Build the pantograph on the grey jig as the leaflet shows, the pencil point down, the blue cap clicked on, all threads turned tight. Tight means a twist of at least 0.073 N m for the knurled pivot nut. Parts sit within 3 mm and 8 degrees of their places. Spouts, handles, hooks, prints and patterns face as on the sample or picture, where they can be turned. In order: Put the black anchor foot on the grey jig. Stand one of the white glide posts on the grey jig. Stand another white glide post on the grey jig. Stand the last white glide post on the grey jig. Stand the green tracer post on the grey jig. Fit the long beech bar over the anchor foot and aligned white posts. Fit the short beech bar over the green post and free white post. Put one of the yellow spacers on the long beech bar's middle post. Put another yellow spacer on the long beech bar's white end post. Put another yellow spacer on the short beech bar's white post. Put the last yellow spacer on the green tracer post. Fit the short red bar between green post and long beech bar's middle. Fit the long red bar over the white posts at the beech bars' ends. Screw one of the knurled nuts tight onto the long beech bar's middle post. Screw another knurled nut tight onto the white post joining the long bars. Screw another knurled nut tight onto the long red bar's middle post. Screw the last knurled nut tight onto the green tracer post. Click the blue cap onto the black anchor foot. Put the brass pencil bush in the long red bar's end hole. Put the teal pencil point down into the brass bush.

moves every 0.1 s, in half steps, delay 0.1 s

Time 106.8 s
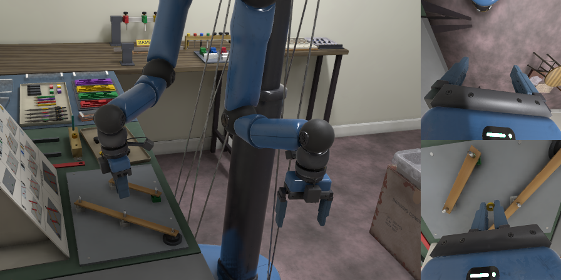C527 R454685524514599506540500408017e470621597 L566669482500600500599500513094e530633550

R500500441
R500506461498500498500
R500508482
R499504496500500500500
hold
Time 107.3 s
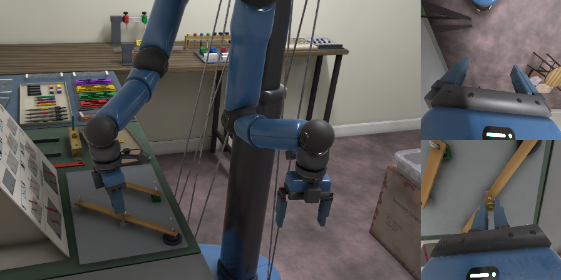C527 R454686509516598506540500408017e466609580 L566669482500600500599500513094e530633550

hold
hold
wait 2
R502500500
R507502504
R511502506
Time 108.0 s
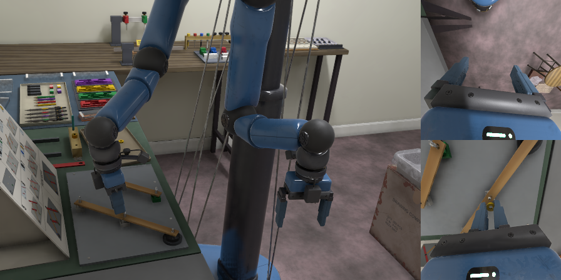C527 R454686509516598507540500408017e466608580 L566669482500600500599500513094e530633550

R511502506
R509502504
R509502504
R507504504
R504508503
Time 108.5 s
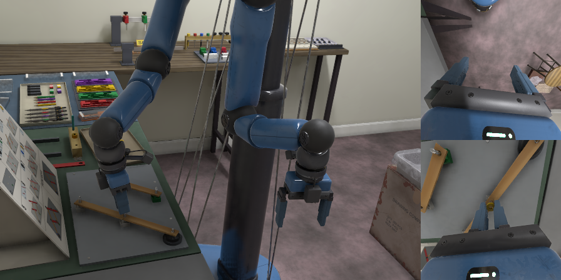C527 R457687510516599507540500408017e468610582 L566669482500600500599500513094e530633550

R500510502
R498508500
R498508500
R500508500
R502504500
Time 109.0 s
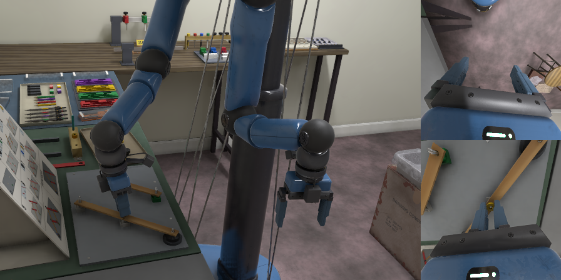C527 R457689511516598507540500408017e467610581 L566669482500600500599500513094e530633550

R504502501
R504502503497500505500
R500504502496500511500
R500506500493500515500
R500510500492500517500
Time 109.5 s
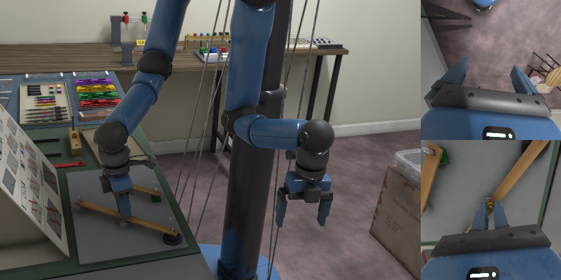C527 R457690511512599505540500408017e469612583 L566669482500600500599500513094e530633550

R500510500492500517500
R500506500496500511500
hold
hold
R498500500500500500514
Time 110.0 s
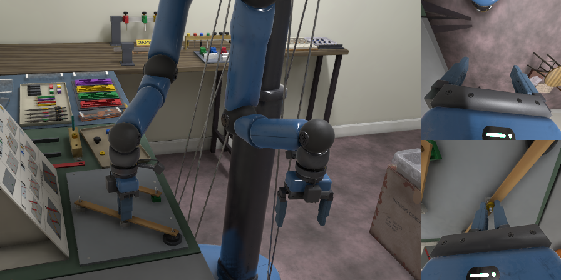C527 R458692511500600500540500408017e473616587 L566669482500600500599500513094e530633550

hold
hold
hold
hold
hold
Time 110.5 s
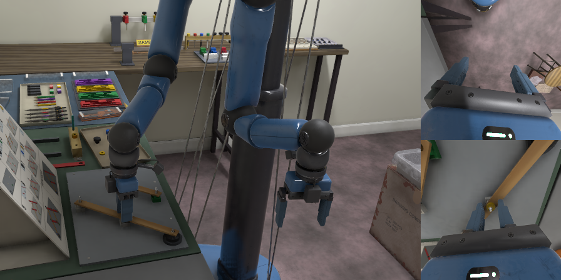C527 R457692511500600500540500408031e472616587 L566669482500600500599500513094e530633550

hold
R502490500
R499480504
R494470519
R486462540
R476474567
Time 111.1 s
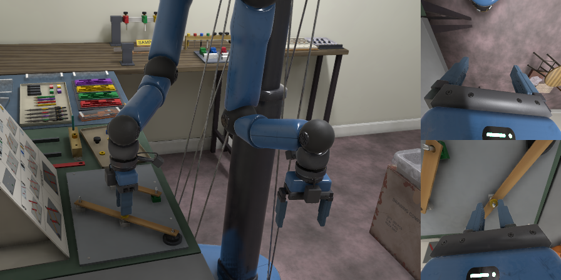C527 R456687514500600500540500408031e473618590 L566669482500600500599500513094e530633550

R469490590
R467500599
R465502601
R465502599
R465500599
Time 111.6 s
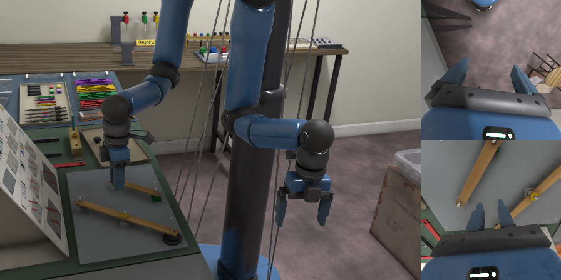C527 R448685539500600499540499408031e474628612 L566669482500600500599500513094e530633550

R465500599
R465502599
R465504599
R466506597
R466510597
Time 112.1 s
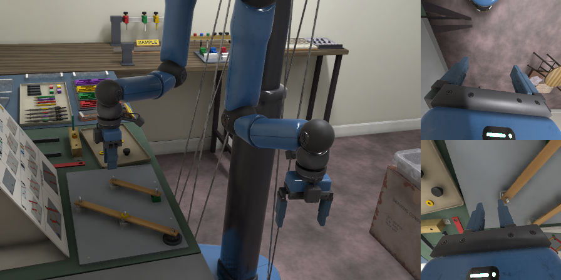C527 R438685566500600499540499408031e479633633 L566669482500600500599500513094e530633550

R466514597
R466514597
R466514597
R467514593
R470514586
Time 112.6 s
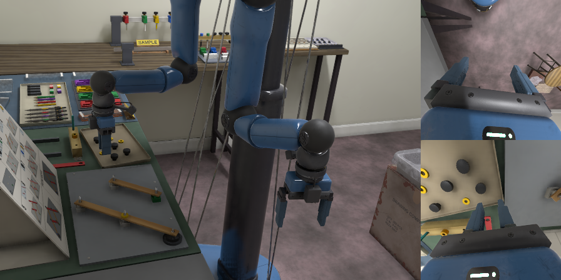C527 R429689594501600499540499408031e488633645 L566669482500600500599500513094e530633550

R476514567
R483516545
R489514524
R496508509
R500504502
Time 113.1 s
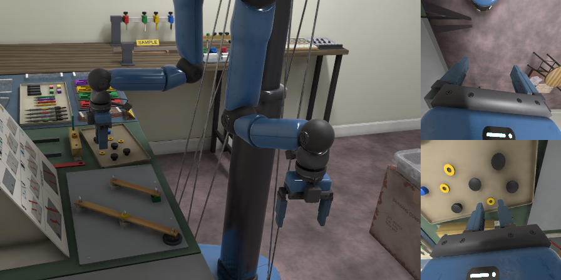C527 R424692607500600500540500408031e494632646 L566669482500600500599500513094e530633550

R500502500
hold
hold
R498506500
R498514498
R500522498
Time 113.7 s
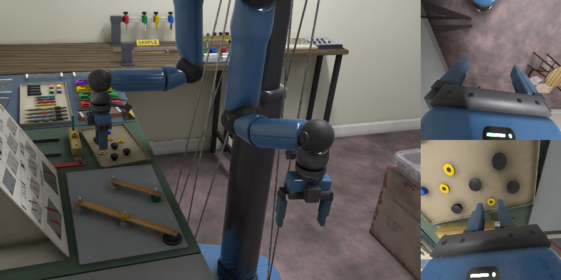C527 R424693607500600500540500408031e494632646 L566669482500600500599500513094e530633550

R500526500
R500522500
R502516500
R500508500
hold
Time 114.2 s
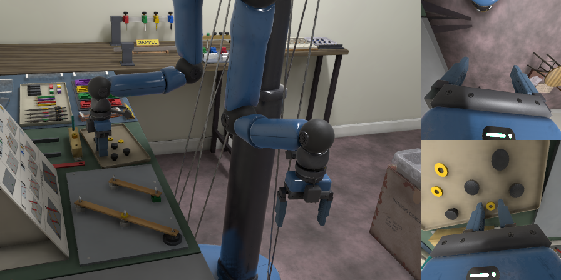C527 R424699607500600500540500408031e493633646 L566669482500600500599500513094e530633550

R500500500
hold
hold
hold
R500500500500500500483
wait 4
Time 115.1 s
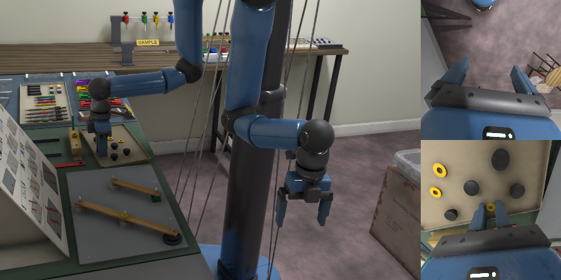C527 R424700607500600500540500408018e493633646 L566669482500600500599500513094e530633550

hold
R500494498500500500495
R501482494
R501474478
R498472451500500498500
R497474424501500494500
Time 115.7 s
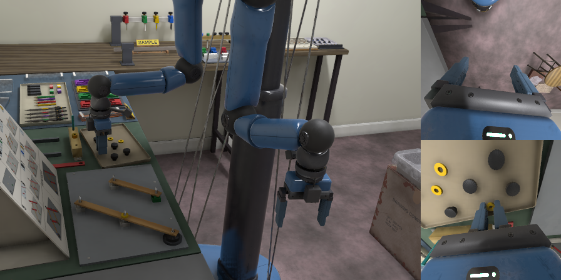C527 R424696605500600500540500408018e492633645 L566669482500600500599500513094e530633550

R495480403504500493500
R495484395503500495500
R497486393501500494500
R497486395499500494500
R497484395501500494500
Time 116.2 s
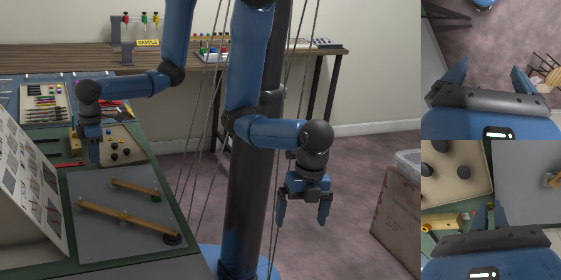C527 R423691579505600503540501408018e476633633 L566669482500600500599500513094e530633550

R497484395501500494500
R497486395501500494500
R497486395501500494500
R495484393501500494500
R497486397501500494500
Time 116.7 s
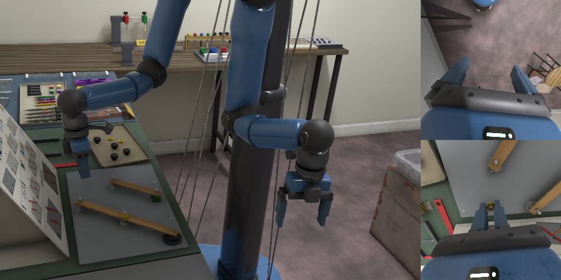C527 R422687549511599505540500408018e462626611 L566669482500600500599500513094e530633550

R497486403501500494500
R497492418501500496500
R498500438500500498500
R499506465500500498500
R498506487
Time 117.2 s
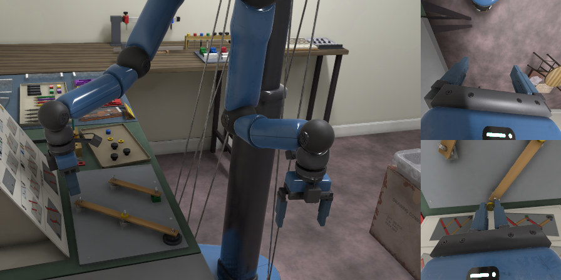C527 R421685524515599507540501408018e452610588 L566669482500600500599500513094e530633550

R500506498
hold
hold
hold
hold
